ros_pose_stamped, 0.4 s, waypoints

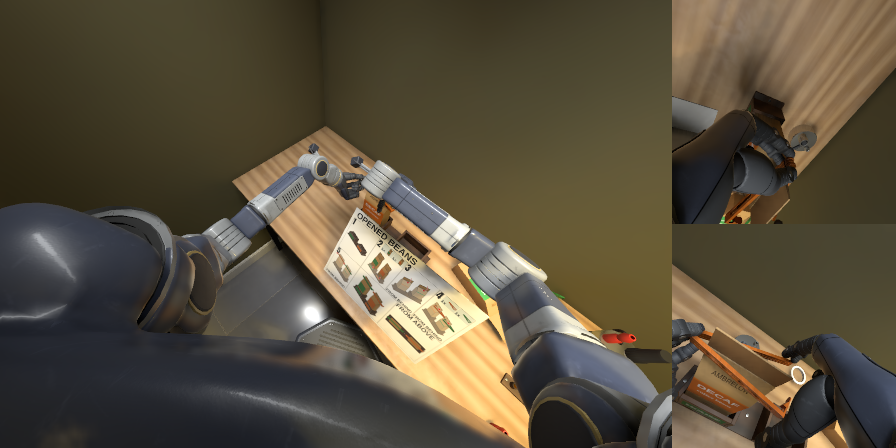R 559 -22 1026, 3 -2 -100, 87 -49 4, 96, tips 15 -9 123, 24 102 126, 7 104 125, -10 40 66, -21 39 59. L 626 86 1005, 62 -76 -21, 11 -18 98, 8, tips 15 -38 125, 22 -62 128, 4 -61 128, -10 -40 66, -22 -39 59. Base. Head 17 61. Camera 98 21 1620, 47 15 -87, 30 -95 0
right_pose: {position: {x: 0.5588, y: -0.0225, z: 1.0255}, orientation: {x: 0.864, y: 0.503, z: 0.009, w: 0.018}}
right_gripper: {position: 0.0960}
right_thumb: {thumb_x: 0.0150, thumb_y: -0.0093, thumb_z: 0.1232}
right_index: {index_x: 0.0238, index_y: 0.1021, index_z: 0.1255}
right_middle: {middle_x: 0.0067, middle_y: 0.1039, middle_z: 0.1254}
right_ring: {ring_x: -0.0100, ring_y: 0.0400, ring_z: 0.0659}
right_little: {little_x: -0.0215, little_y: 0.0393, little_z: 0.0593}
left_pose: {position: {x: 0.6255, y: 0.0863, z: 1.0046}, orientation: {x: 0.737, y: 0.251, z: 0.221, w: 0.588}}
left_gripper: {position: 0.0083}
left_thumb: {thumb_x: 0.0146, thumb_y: -0.0380, thumb_z: 0.1252}
left_index: {index_x: 0.0218, index_y: -0.0618, index_z: 0.1276}
left_middle: {middle_x: 0.0042, middle_y: -0.0608, middle_z: 0.1282}
left_ring: {ring_x: -0.0099, ring_y: -0.0404, ring_z: 0.0661}
left_little: {little_x: -0.0216, little_y: -0.0391, little_z: 0.0593}
base: {forward: 0.0000, left: 0.0000, turn_left: 0.000}
head: {pan: 0.305, tilt: 1.056}

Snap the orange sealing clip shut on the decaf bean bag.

right_pose: {position: {x: 0.5799, y: -0.0209, z: 1.0291}, orientation: {x: 0.864, y: 0.503, z: -0.001, w: 0.002}}
right_thumb: {thumb_x: 0.0151, thumb_y: -0.0118, thumb_z: 0.1225}
right_index: {index_x: 0.0238, index_y: 0.1054, index_z: 0.1249}
right_middle: {middle_x: 0.0066, middle_y: 0.1060, middle_z: 0.1251}
right_ring: {ring_x: -0.0101, ring_y: 0.0400, ring_z: 0.0652}
right_little: {little_x: -0.0214, little_y: 0.0396, little_z: 0.0591}
left_pose: {position: {x: 0.6256, y: 0.0862, z: 1.0046}, orientation: {x: 0.737, y: 0.251, z: 0.221, w: 0.588}}
left_gripper: {position: 0.0000}
left_thumb: {thumb_x: 0.0146, thumb_y: -0.0515, thumb_z: 0.1205}
left_index: {index_x: 0.0212, index_y: -0.0573, index_z: 0.1265}
left_middle: {middle_x: 0.0045, middle_y: -0.0535, middle_z: 0.1254}
left_ring: {ring_x: -0.0099, ring_y: -0.0404, ring_z: 0.0662}
left_little: {little_x: -0.0214, little_y: -0.0391, little_z: 0.0593}
base: {forward: -0.0001, left: -0.0001, turn_left: -0.001}
